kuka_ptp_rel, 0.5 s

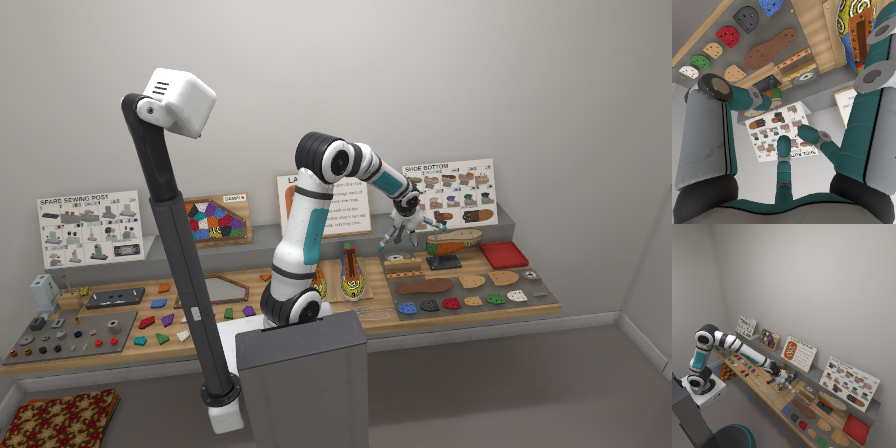R joints 55 17 112 29 25 -75, 447 -455 377, 43 -25 -86, 89 0 45, 42, tips 0 -36 137, 113 -37 129, 15 21 133, -15 21 133, -113 -37 129. Torso joints 882. Base. Camera -738 41 1203, 83 -17 -53, -23 -97 -5

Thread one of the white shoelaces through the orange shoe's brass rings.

PTP_REL {A1 -0.11, A2 -0.12, A3 0.13, A4 -0.11, A5 -0.09, A6 0.16}
GRIP(17.6)
SET_thumb({thumb_x 0.0, thumb_y 9.8, thumb_z -0.6})
SET_middle({middle_x -4.0, middle_y -5.9, middle_z -0.6})
SET_ring({ring_x 4.0, ring_y -5.9, ring_z -0.6})
SET_base({forward 2.6, left 5.7, turn_left -0.22})
